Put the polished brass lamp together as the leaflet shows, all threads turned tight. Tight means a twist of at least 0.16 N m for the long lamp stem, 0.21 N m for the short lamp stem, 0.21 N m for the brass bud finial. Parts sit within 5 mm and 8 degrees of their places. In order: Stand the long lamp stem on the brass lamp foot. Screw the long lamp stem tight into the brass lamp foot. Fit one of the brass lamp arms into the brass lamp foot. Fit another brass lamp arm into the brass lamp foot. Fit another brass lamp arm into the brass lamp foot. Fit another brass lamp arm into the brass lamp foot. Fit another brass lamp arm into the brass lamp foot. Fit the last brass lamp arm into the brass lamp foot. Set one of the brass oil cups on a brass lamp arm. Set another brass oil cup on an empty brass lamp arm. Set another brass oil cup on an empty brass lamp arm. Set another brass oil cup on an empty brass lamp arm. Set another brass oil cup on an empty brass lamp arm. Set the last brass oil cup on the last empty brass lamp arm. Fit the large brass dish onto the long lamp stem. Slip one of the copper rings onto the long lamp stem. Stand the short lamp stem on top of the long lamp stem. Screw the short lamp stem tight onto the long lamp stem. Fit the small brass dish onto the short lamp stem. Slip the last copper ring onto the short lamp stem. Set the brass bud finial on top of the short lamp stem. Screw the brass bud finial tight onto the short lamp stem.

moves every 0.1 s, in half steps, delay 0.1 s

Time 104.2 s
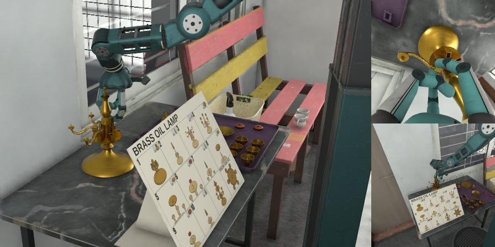C523 R451644589494599487460486409020t500528603i511506651m489507651e510566573

R500518500t500501502
R500514500
R500510498t500500505
R500510496t500498506
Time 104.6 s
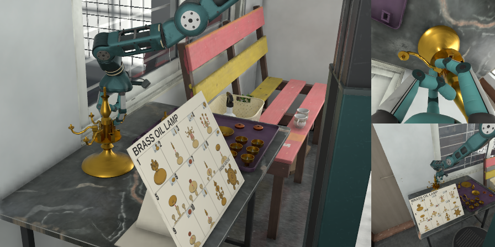C523 R451647589494599487460485409020t500529599i511507651m489507651e508564574

hold
hold
hold
hold
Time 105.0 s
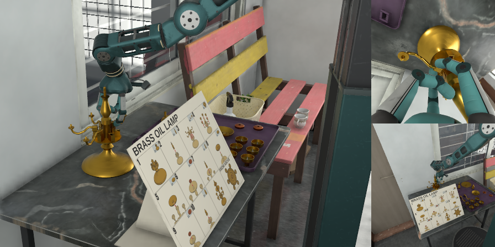C523 R451648589494599486460485410019t500527601i511507651m489507651e508563574

Rt500500501i501500498m499500498
Rt500500499i509505499m491505499
Rt500499497
Rt500498498i510506499m490505499
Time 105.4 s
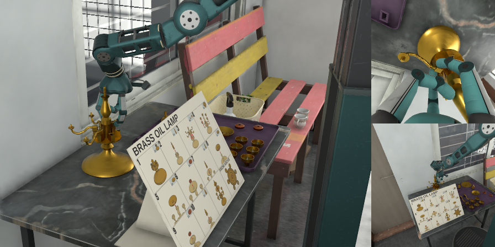C523 R451648589494599487460486410025t500527599i515509650m485509650e508563574

R500500498t500499500i502501501m497502501
Rt500501503i498499501m500500503
Rt500503506i495497501m505497502
Rt500503507m509495501
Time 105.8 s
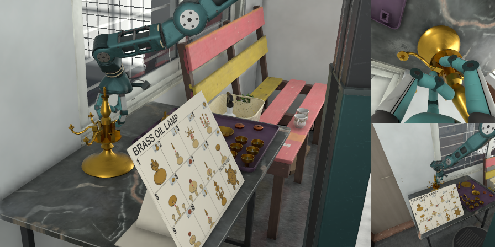C523 R451648589494599488460486409030t500527599i519511650m482511651e508563574

Rt500504511m506497501
Rt500502515m501500500
Rt500500518m496502499
Rt500496522m495503498
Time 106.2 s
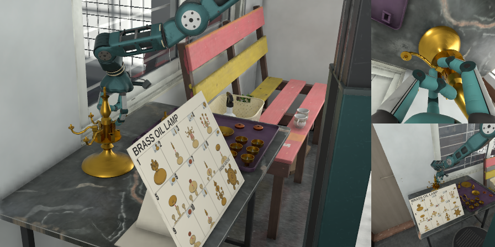C523 R451647590493599486460485410028t500532602i516509650m487508652e508564574

Rt500492523m497502499
R498500494t500496504i500500501m499500501
R498478498t500497498
R510466504502506500500t500498497m501499501
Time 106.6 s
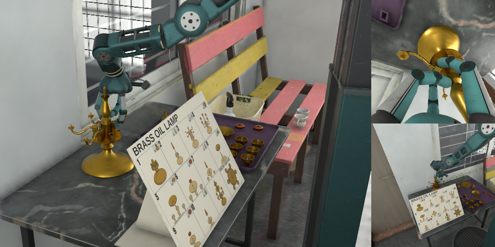C523 R451647588494599487460485409027t500527620i516509651m483510651e509564574

R548478518502530500500t500501492
R590504530502554502500t500504488
R618524538502566506500t500503488i499500501
R630534542500572508500t500502494m501500501
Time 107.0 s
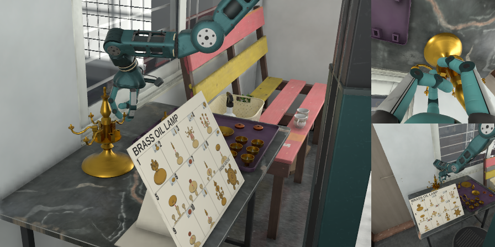C523 R463645593489599491438486423028t500529609i516509651m484509652e520575574

R636538540498574512500t500500499
R636538538496574514500
R638534534494576514500t500500501
R638530530492578516500
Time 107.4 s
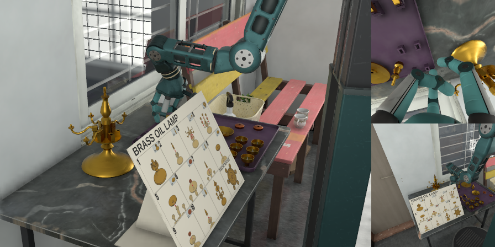C523 R492653602476597498408477467027t500529606i516509652m484509653e548589575

R638530524492580518500
R632530520494582518500
R600536514496566512500
R560546506498542506500
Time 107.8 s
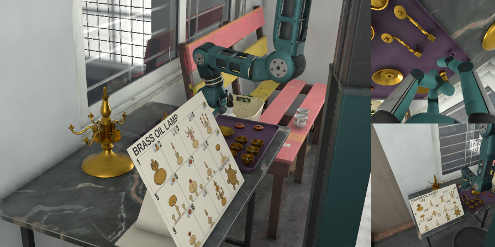C523 R520659607466593511410464525027t500530606i516509652m485509653e573593566

R526536502498518502500
R508516502500506500500
hold
hold
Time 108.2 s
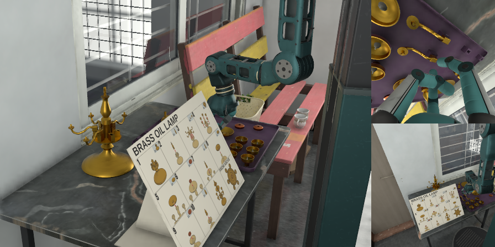C523 R525665608466593515415463537027t500529606i516509652m485509653e578592562

R500508498
R500518498
R500526500
R500528500
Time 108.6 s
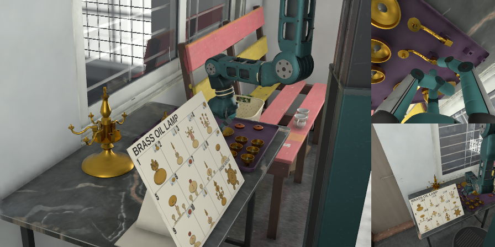C523 R526667608466593515415463537027t500530606i516509652m485509653e578592562

R500524500
R500518500
R500510500
hold
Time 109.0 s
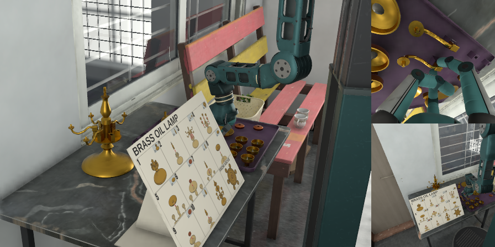C523 R526672608466593514415463537027t500530606i516509652m485509653e577592563

hold
hold
hold
hold
Ri484491493m517490492
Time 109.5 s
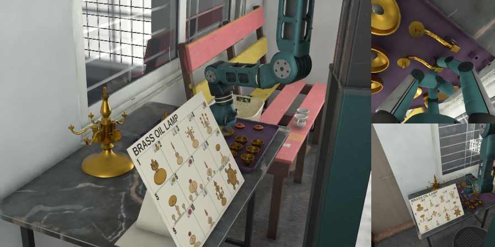C523 R526672608466593515415463537027t500529606i516509652m485509653e577593563

hold
Ri484491492m516491491
Ri482490488m518489487
hold
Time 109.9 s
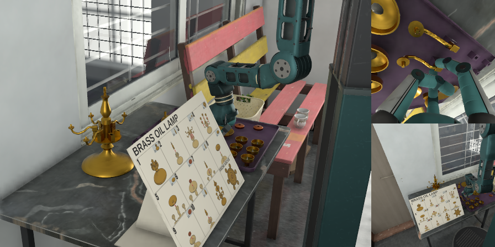C523 R525672608466593515415463537021t500529606i512507652m489506652e576592563

Rm518490488
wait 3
R500480500
R494460500500502500500
R464444498494516500500
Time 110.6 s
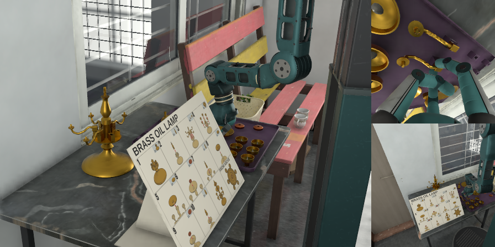C523 R525671608466593515415463537021t500530606i512507651m489506651e577592563

R428436494490530500500
R398438486492532502500
R380446472496528506500
R380450454500522508500
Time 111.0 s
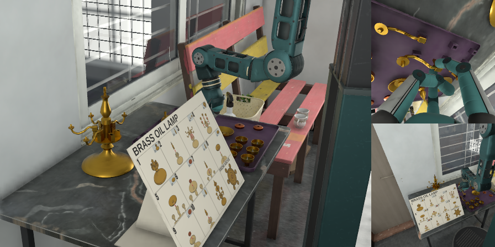C523 R512658606468593516422464552021t500529606i512507651m489506651e571593568

R386452438502516510500
R390452428502512510500
R392454422500512506500
R390458422498514500500
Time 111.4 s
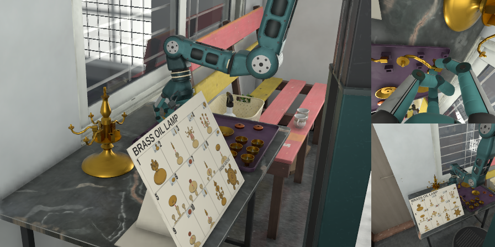C523 R487648594466591522432459561021t500530606i512507651m489506651e558591572

R388462422496514494500
R390466420494518488500
R396474424494520484500
R424498442496518488500
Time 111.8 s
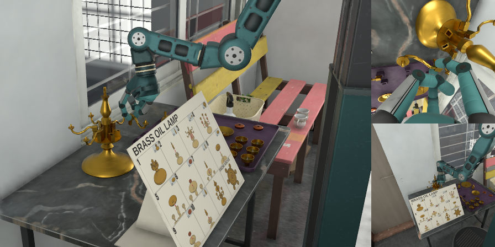C523 R464640577473593525438463570020t500529606i512507651m489506651e535584570

R456520466496512494500
R484520486498506498500
hold
hold
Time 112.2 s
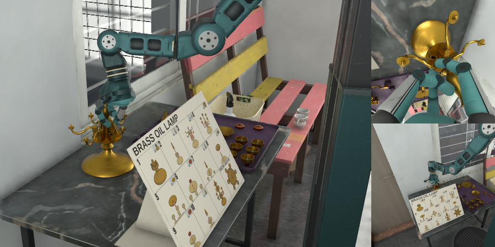C523 R453642569482595526443469576021t500530606i512507651m489506651e519575567

hold
R498500500
R498502500500498502500
R500504500500496504500
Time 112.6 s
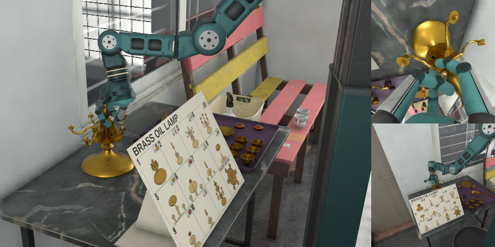C523 R453642569481595525443469576021t500530606i512507651m489506651e520575567

R504508502
R502508502
R502510500
R500510500
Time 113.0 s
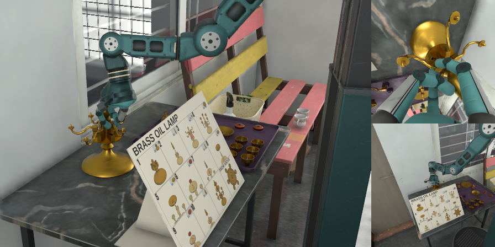C523 R453643569479595525443468575021t500529606i512507651m489506651e521576567

R500508500
hold
R500500500
hold
